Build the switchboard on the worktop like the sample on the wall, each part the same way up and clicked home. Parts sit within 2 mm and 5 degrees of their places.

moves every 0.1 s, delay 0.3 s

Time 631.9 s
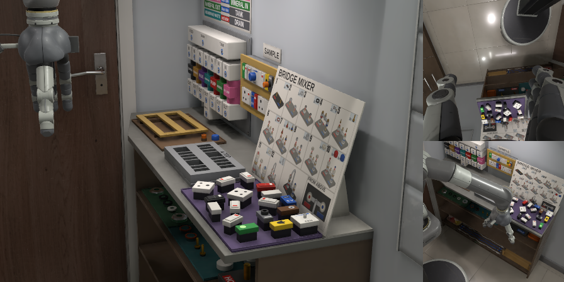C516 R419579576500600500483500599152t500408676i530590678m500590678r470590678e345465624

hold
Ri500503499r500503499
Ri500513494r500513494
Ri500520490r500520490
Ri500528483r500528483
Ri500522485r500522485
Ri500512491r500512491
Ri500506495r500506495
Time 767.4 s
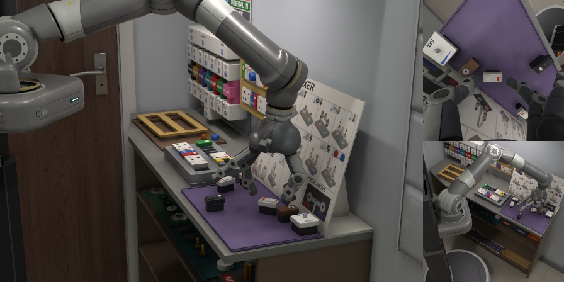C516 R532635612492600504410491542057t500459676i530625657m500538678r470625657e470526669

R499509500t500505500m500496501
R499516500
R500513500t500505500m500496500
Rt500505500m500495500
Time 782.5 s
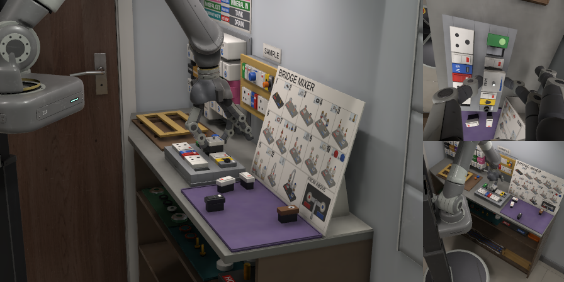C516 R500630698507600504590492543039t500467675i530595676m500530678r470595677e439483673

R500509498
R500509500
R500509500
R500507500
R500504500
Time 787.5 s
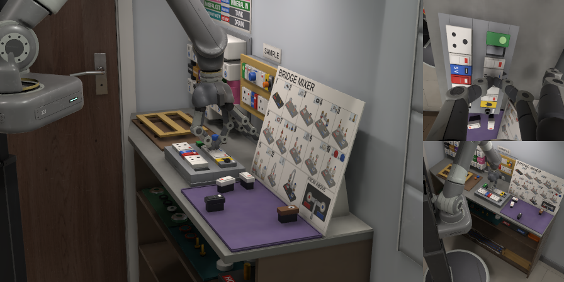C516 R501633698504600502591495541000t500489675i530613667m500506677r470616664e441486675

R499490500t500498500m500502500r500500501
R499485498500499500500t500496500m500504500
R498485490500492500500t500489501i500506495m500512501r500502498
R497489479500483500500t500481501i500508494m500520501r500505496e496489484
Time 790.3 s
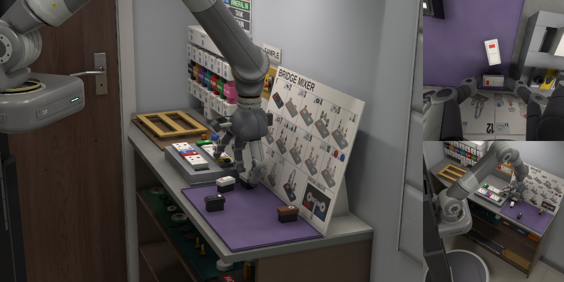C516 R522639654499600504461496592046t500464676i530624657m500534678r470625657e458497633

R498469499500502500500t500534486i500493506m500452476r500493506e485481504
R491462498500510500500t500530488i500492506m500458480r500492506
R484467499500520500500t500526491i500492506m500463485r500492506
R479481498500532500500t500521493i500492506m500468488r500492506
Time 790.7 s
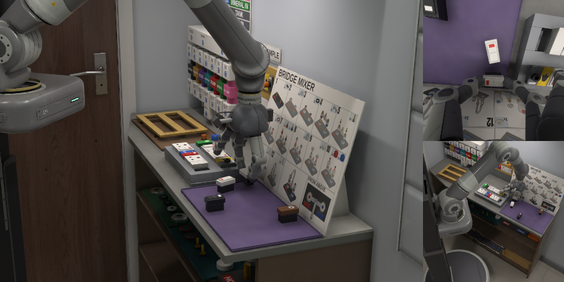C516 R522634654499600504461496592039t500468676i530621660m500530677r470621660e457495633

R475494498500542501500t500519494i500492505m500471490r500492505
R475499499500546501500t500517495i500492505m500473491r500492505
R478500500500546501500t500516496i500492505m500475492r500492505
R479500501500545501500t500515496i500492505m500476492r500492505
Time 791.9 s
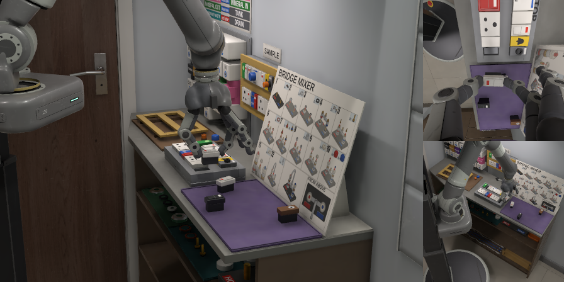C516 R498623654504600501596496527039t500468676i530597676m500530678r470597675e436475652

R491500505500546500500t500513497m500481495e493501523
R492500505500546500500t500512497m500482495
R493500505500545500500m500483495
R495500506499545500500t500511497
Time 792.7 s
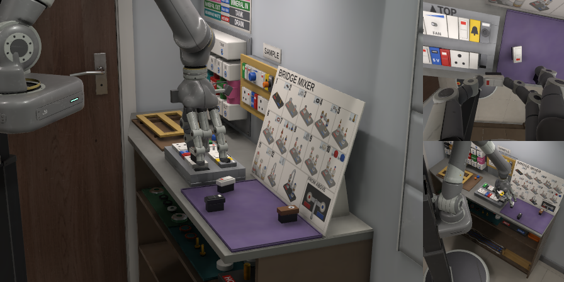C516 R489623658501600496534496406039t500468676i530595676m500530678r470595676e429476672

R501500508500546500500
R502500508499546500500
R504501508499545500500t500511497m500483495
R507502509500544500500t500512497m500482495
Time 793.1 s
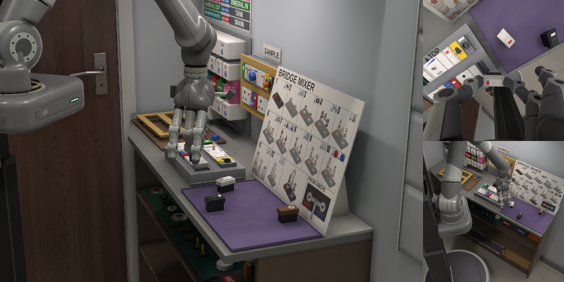C516 R489623661498600497465496407039t500468676i530595676m500530678r470595676e428479681

R509504509500540500500
R507509507500526500500
R504512503500511499500
R501512500500503499500
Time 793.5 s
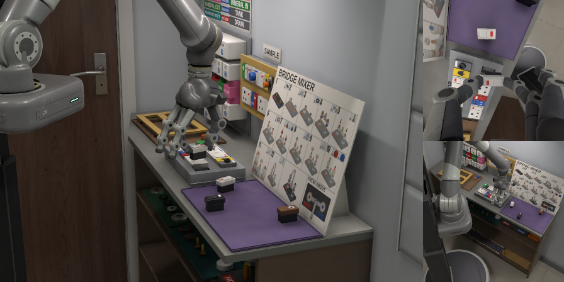C516 R491623665496600498413496450039t500468676i530595676m500530678r470595676e427485692

R500509499
R500505500500500500500
hold
Rt500511497m500483495
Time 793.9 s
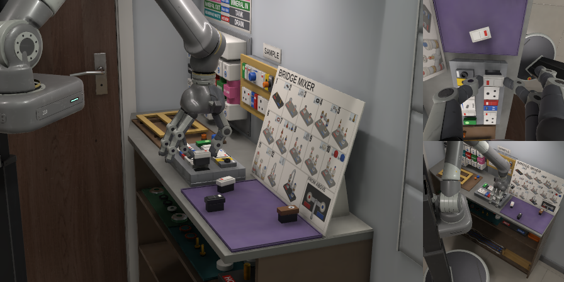C516 R492628666496600499406496466039t500468676i530595676m500530678r470595676e430491697

hold
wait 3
R500504501
R501508501500500501500
R501509501
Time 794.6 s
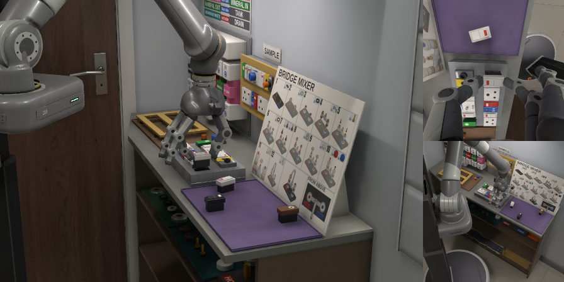C516 R493629666496600499406496466039t500468676i530595676m500530678r470595676e431492697

R500509500
R499509500
R500509500
R500508500
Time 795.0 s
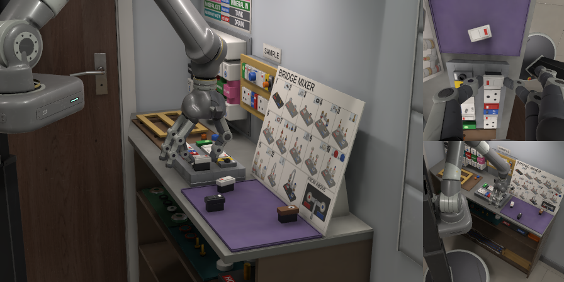C516 R493632667495600499406495466039t500468676i530595676m500530678r470595676e432494698

Rt500512497m500481495
hold
Rt500513497m500479494
Rt500512497m500482495
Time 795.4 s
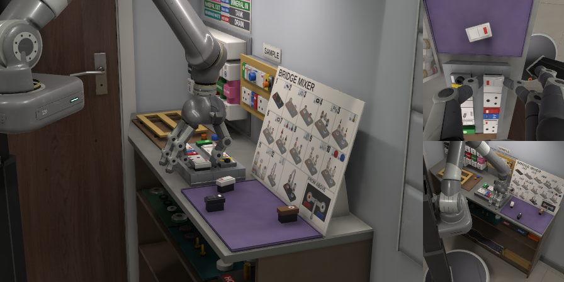C516 R493635667495600499406495466039t500468676i530595676m500530678r470595676e434496698

R499501499t500505499m500492498
R499500499t500499500m500501500
Rt500498500m500502500
R500499499t500497500m500503500
R500489499499500502500
R500477500498500504500
R490478497498500506500t500499500i500507497r500507497
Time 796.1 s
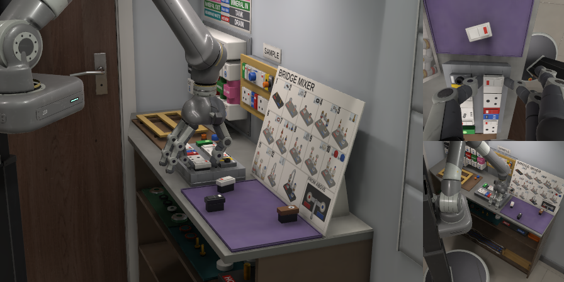C516 R493635667496600499406495466043t500466676i530595676m500532678r470595676e434495698

R477487492498500508500t500499500i500516491r500517491
R477497491498500507500i500517491r500520488
R486504495498500504500t500499500i500516490r500519487
R495511498499500502500i500513490r500514489
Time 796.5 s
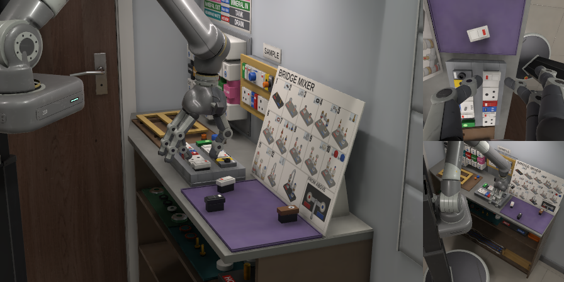C516 R491628666490599497407490466046t500464676i530596676m500534678r470596676e431493698

R499516499i500512491r500510492
R500518499
R498522499t500496502
R497520499t500495502
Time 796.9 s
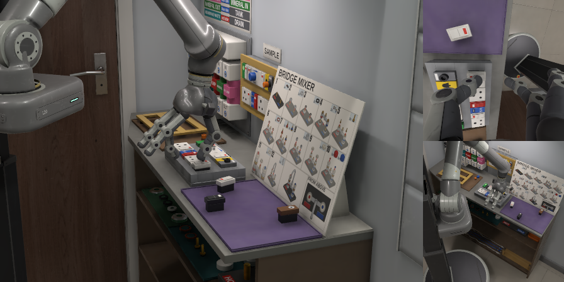C516 R484628663484599494407483466047t500464676i530614665m500534678r470617663e431493699

Rt500492504
Rt500489505i500501499
Rt500487506
Rt500484506m500502500
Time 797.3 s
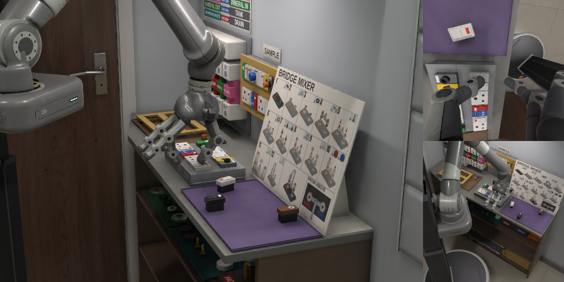C516 R486632664487599496407486466041t500470672i530624658m500534678r470624657e432494699

R493509498t500480506i500502498m500504500
R492500497t500478506m500504500
R494493498t500479505
R499489499t500482504
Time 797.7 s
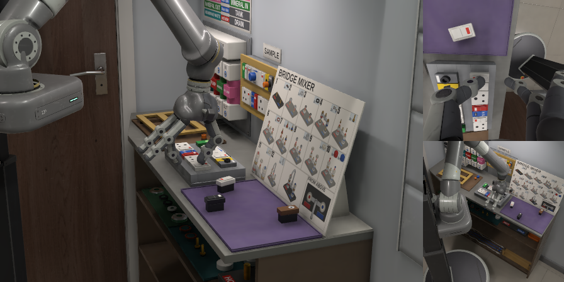C516 R486632664489599496407488466041t500470672i530623659m500534678r470624657e432494698

R510488493499497501500t500493501
R522490485501492498500t500507498
R534494476502488496500t500511497
R542498471503486495500t500510497
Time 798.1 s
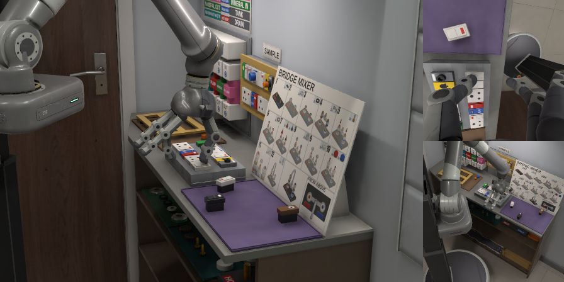C516 R483629663485599495407484466065t500449678i530623659m500538678r470624657e430492698

R541506472504486494500
R536515475504488494500
R523519483502492496500e523514487
R509519494t500501500
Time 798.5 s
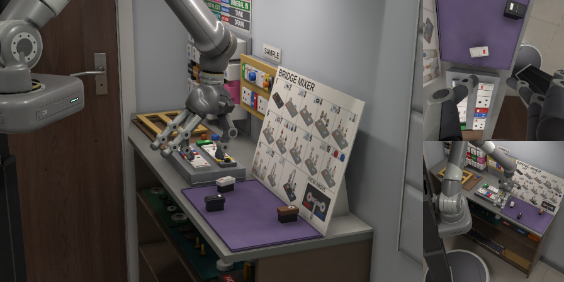C516 R497626654491599495413489451059t500456676i530623659m500538678r470624657e437492691

R501513501
hold
hold
hold
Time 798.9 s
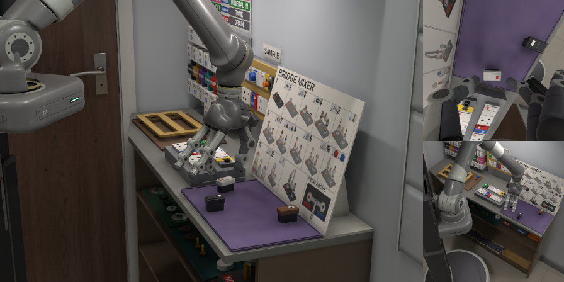C516 R508633647496600498420495440056t500459675i530623659m500538678r470624657e447497684

hold
R499510500500500499500t500504500i500502498m500495500
R499518500
R500514500t500505500
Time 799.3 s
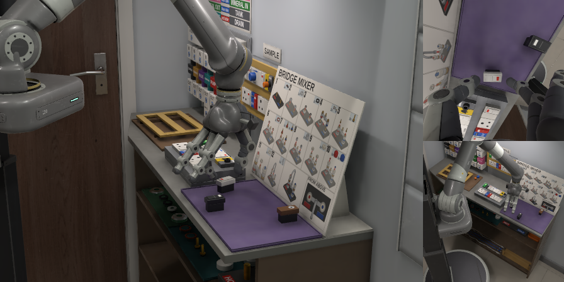C516 R508634647496600498420496441056t500459676i530623659m500538678r470624657e448498685

Rt500504500m500495500
Rt500504500
R500497500t500504500
R500484500t500507499i500502498m500490498r500499501
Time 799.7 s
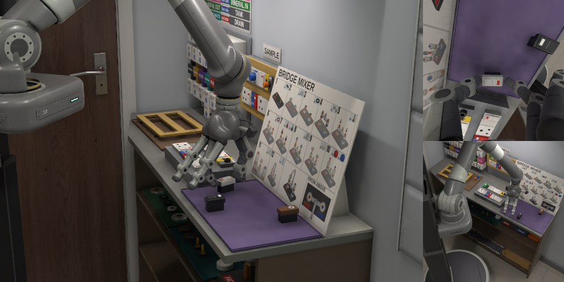C516 R508639647497600498420496441048t500462676i530622660m500534678r470624657e450500685

R499470501500498500500t500520494i500499501m500470489r500494505
R494463506500491500500t500531488i500495504m500453477r500493506
R489466512500482500500t500528489i500492506m500458480r500492506
R486480521500469500500t500526491i500491507m500462484r500492506
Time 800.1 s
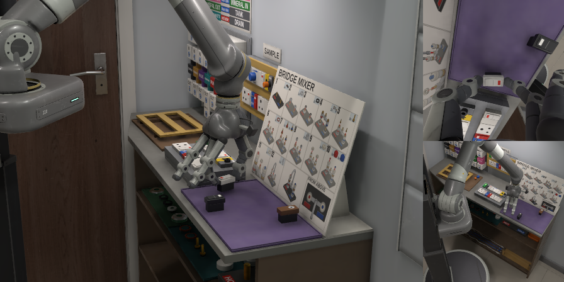C516 R508637647497600498420497441042t500466676i530622660m500531678r470624657e448499685

R484494528500460501500t500523493i500492506m500466487r500492506
R484500533500456501500t500521494i500492505m500469488r500492505
R486500534500456501500t500519494i500496502m500470489r500492505
R487500534500456500500t500518495i500497502m500472490r500492505
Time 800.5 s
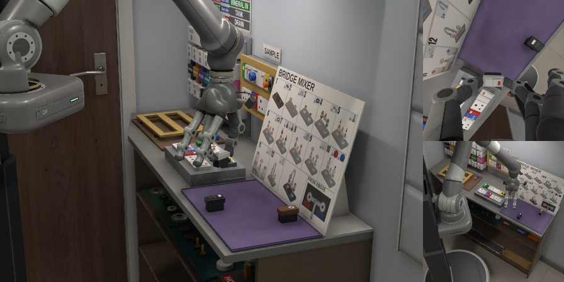C516 R504623652499600497439497420038t500468675i530614666m500529677r470615664e438487683

R489500534500456500500t500517495i500495503m500474491r500492505
R491500534501456501500i500494504r500492505
R493500535501456501500t500516496i500497502m500475492r500494503
R495500535501456500500i500499501
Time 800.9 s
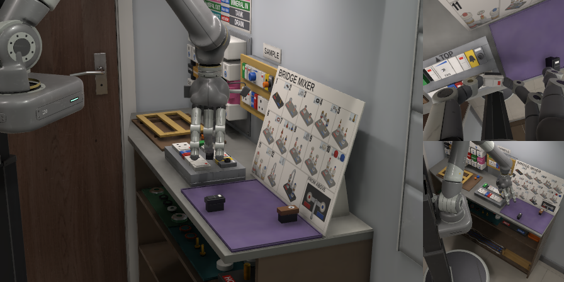C516 R497623667500600496503496400038t500467675i530607670m500529677r470606671e431481681

R495500536500456500500i500501499m500476492
R497500537500457500500t500516496i500502499r500498501
R499500537501457500500t500515496i500503498m500477493r500498501
R501500537501456500500t500514496i500501499m500478493
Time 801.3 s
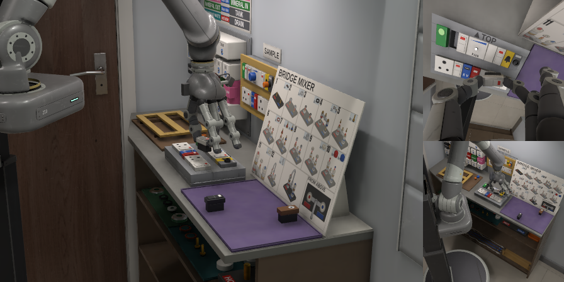C516 R494623682502600498565497424039t500467675i530603673m500529678r470598675e429479679

R503500537501456500500i500502499m500479493
R505502536501460500500m500480494r500499500
R506505531500466500500t500513497e510511507
R505509520500479500500
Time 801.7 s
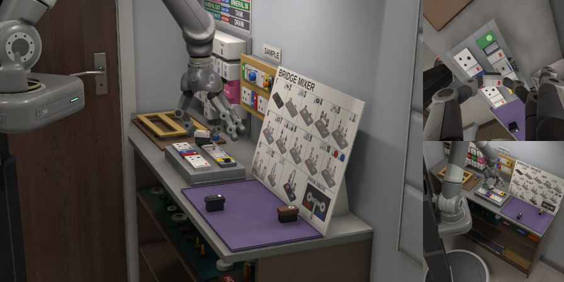C516 R493623699503600499598497482039t500467676i530604673m500529678r470596676e430479679

R502511509501491500500
R500510501
R501508499m500481494
R500505500t500512497
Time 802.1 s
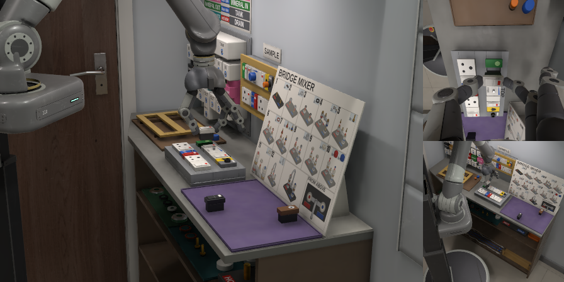C516 R495626712503600501595497532039t500467676i530606672m500529678r470595676e434483681

R500502500500500500500
Rm500482495
hold
hold
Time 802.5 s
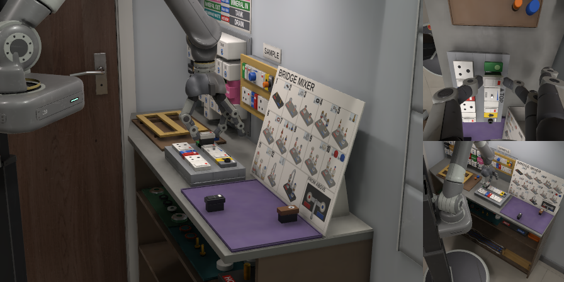C516 R495629712503600502594497534039t500467676i530606672m500529678r470595676e436485681

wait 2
R501504499
R502510498500501501500
R502511499
R501510500t500511497m500483495
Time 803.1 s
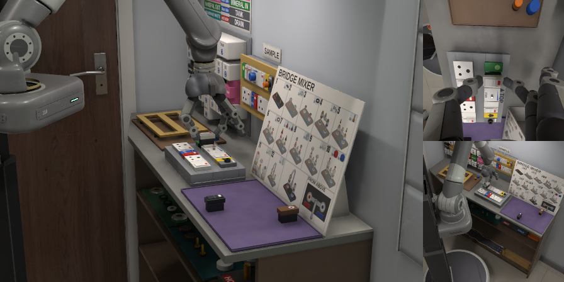C516 R495629712503600502594497534039t500467676i530606672m500529678r470595676e436485681

R500509500500500500500
R500509500
R500508500t500513497m500482495
Rt500515496m500479493
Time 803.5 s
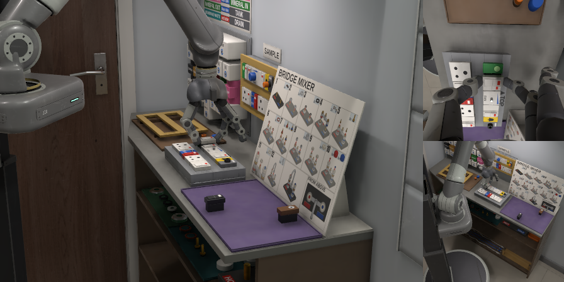C516 R496633712502600502594498533039t500467676i530606672m500529678r470595676e439488682

Rt500516496m500478493
hold
Rt500512497m500484495
R500501499t500504499i500501500m500494499
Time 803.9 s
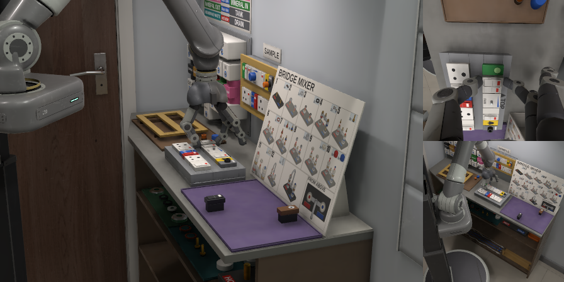C516 R496635712501600501594498533039t500466676i530606672m500529677r470595676e440489683

Rt500499500m500501500
R500500500t500498500m500502500
R500498500t500497500i500500501m500503500
R500487500499500502500i500498502
R498477499498500504500i500499501
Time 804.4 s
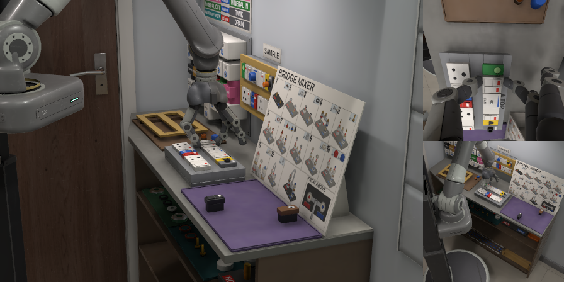C516 R496635712502600502594498533041t500465676i530606672m500530678r470595676e440489683

R487480496497500507500t500501500i500506496m500502500r500510495
R477490494497500508500t500501500i500510493r500517491
R480500495498500506500t500501500i500508494r500517490
R490506498499500503500t500499500i500511491m500501500r500516489
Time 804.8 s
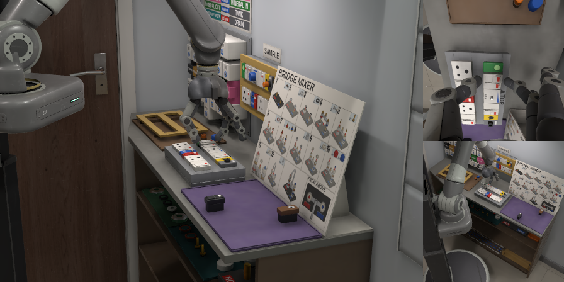C516 R496630712499600500594501533046t500463676i530605672m500532678r470595676e438487682

R498512500499500502500i500510492r500514489
R503517501r500511492
R503521500i500506495
R500524499i500505496m500508504
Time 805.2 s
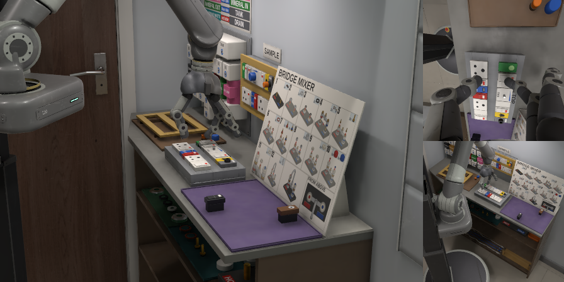C516 R488629710491600497594510533047t500464676i530612668m500534678r470613666e437486681

R497521498i500505496m500513507
R494518497m500518510
Rt500501500i500504497m500520510
R495515497m500522511
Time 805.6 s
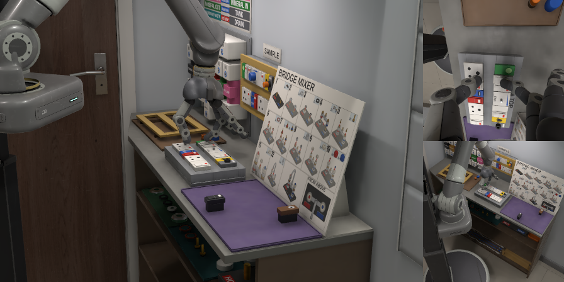C516 R490633711492600498594508533037t500463676i530619662m500523670r470624658e440489683

R495514497t500504500m500512509r500501499
R496507497t500510500i500501499m500506507
R496499498t500505500m500504505
R497493498t500504500m500502504
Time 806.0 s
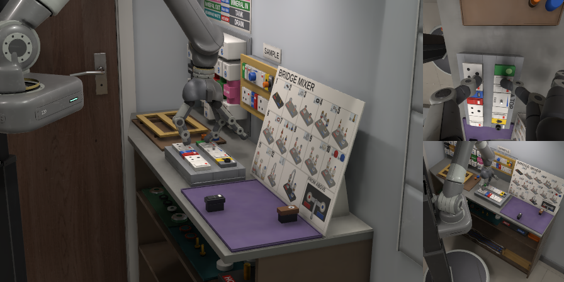C516 R490633711493600498594508533038t500463676i530624658m500524672r470624658e440489683

R496489499499499502500t500504500m500499502
R489485503500492500500t500508498i500500499m500489497r500498502
R479485510501483499500t500521493i500497502m500471488r500494505
R474491521502471497500t500504499i500502498m500494498r500499500
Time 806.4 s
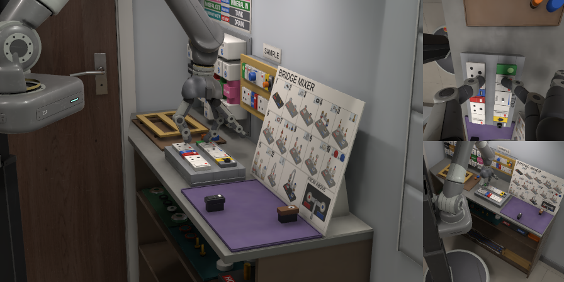C516 R489632710491600497594509533034t500469676i530623658m500527677r470625657e439488682

R475498532503460496500t500496502i500503497m500509504r500502498
R484500540503455497500i500507494m500517507
R496500544504455497500i500503497
R509500546505457498500i500505496
